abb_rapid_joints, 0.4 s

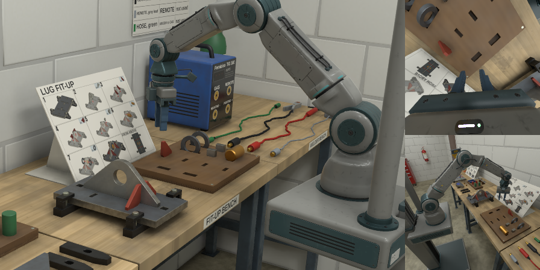R joints -9 44 -14 78 12 59 -66, 665 6 975, 0 0 -100, -86 51 0, 32. Torso joints 550. Base. Camera -546 1505 1524, 55 -78 -29, -80 -59 6
MoveAbsJ [-9.1,44.1,-14.0,78.4,11.6,58.9,-66.1], vmax, fine, tool0;
g_MoveTo 32.2;
Set_torso [550.1];
Set_base [0.0,0.0,0.0];

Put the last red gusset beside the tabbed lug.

MoveAbsJ [2.5,51.5,-6.3,65.4,5.6,63.3,-100.8], vmax, fine, tool0;
